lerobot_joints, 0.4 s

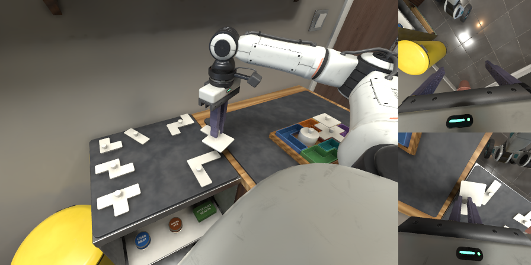R joints 92 83 -84 109 92 -97 25, 387 -432 110, 1 -1 -100, -3 100 -1, 16. L joints 11 111 -11 123 -72 79 -110, 322 416 127, 0 0 -100, -68 73 0, 128. Torso joints 360. Base. Head -48 40. Camera 127 -63 478, 52 -57 -64, -74 -67 0
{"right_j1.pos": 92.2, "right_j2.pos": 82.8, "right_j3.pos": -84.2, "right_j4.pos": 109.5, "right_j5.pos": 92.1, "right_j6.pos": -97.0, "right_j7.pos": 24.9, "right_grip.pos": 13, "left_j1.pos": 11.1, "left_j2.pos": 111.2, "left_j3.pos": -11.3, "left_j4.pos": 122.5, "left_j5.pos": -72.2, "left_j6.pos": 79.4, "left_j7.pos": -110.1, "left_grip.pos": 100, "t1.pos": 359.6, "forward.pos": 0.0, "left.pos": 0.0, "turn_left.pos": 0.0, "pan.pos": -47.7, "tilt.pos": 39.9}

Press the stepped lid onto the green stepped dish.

{"right_j1.pos": 90.9, "right_j2.pos": 99.6, "right_j3.pos": -82.2, "right_j4.pos": 115.3, "right_j5.pos": 93.0, "right_j6.pos": -97.9, "right_j7.pos": 44.4, "right_grip.pos": 0, "left_j1.pos": 11.1, "left_j2.pos": 111.2, "left_j3.pos": -11.4, "left_j4.pos": 122.6, "left_j5.pos": -72.3, "left_j6.pos": 79.4, "left_j7.pos": -110.0, "left_grip.pos": 100, "t1.pos": 359.6, "forward.pos": 0.0, "left.pos": 0.0, "turn_left.pos": 0.0, "pan.pos": -47.5, "tilt.pos": 39.9}
